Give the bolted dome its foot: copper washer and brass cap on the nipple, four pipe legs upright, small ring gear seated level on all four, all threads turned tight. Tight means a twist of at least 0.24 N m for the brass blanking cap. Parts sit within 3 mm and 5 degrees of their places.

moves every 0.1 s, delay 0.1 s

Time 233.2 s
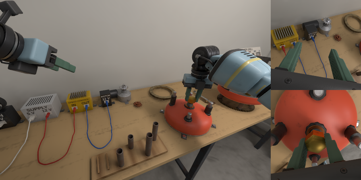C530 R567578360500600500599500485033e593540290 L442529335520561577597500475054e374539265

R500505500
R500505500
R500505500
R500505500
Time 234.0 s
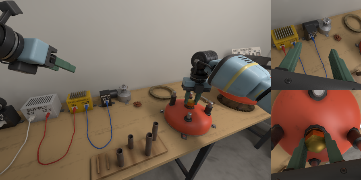C530 R567582360500600500599500485033e594543290 L442529335520561577597500475054e374539265

R500501500500520500500
R500501500500541500500
R500501500500548500500
R500501501500549500500
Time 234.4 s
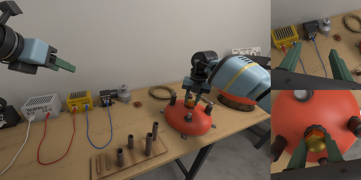C530 R567582360500600500585500448033e594543290 L442529335520561577597500475054e374539265

R500501501500549500500
R500501501500549500500
R500501501500549500500
R500501500500548500500
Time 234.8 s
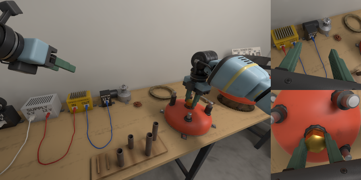C530 R567582361500600500536500407033e593544290 L442529335520561577597500475054e374539265

R501501500500549500500
R501501500500549500500
R501501500500548500500
R501501500500545500500
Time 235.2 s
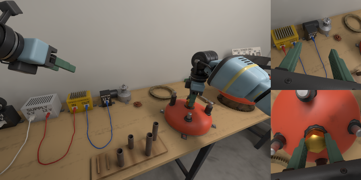C530 R567583361500600500455500411033e594544290 L442529335520561577597500475054e374539265

R501501500500528500500
R501501500500510500500
hold
hold
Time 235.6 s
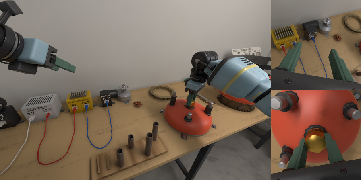C530 R567583361500600500427500431033e593545290 L442529335520561577597500475054e374539265

R500500500500500500500
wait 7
R500500500500500500517
hold
hold
